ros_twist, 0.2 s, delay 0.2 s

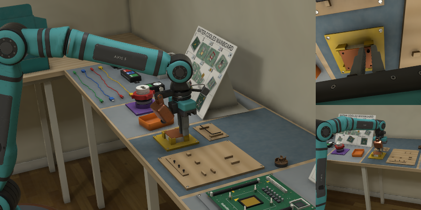R 620 410 35, 0 0 -100, 90 -43 0, 13. Camera 1596 -920 763, -59 73 -35, 79 60 -8

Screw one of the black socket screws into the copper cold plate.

twist: {linear: {x: 0.002, y: 0.001, z: 0.000}, angular: {x: 0.00, y: 0.01, z: 2.02}}
gripper: {position: 0.013}
